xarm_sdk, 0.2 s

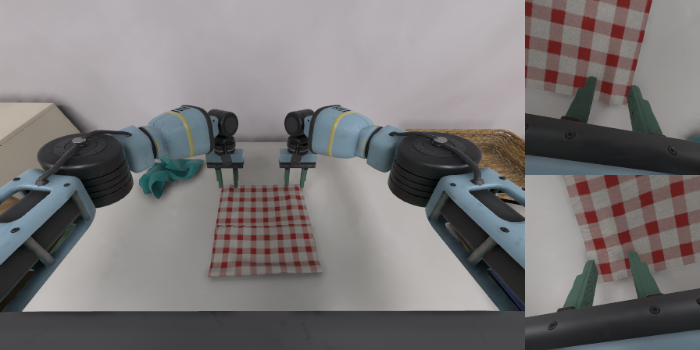R 575 -109 41, -33 0 -94, 0 100 0, 40. L 575 116 41, -33 0 -94, 0 100 0, 40. Base. Head 0 50. Camera 192 0 544, 64 0 -77, 0 -100 0
right.set_servo_cartesian([575.4, -109.1, 40.6, 179.9, -19.2, -179.9])
right.set_gripper_position(312)
left.set_servo_cartesian([574.9, 115.6, 41.0, 179.7, -19.1, -179.9])
left.set_gripper_position(312)
base.move(0.0, 0.0, 0.0)
head.move(-0.1, 49.9)

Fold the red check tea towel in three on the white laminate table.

right.set_servo_cartesian([581.2, -108.8, 22.8, 179.9, -21.1, -179.9])
left.set_servo_cartesian([581.2, 115.6, 23.4, 179.7, -20.9, -179.9])
base.move(0.1, 0.1, 0.0)
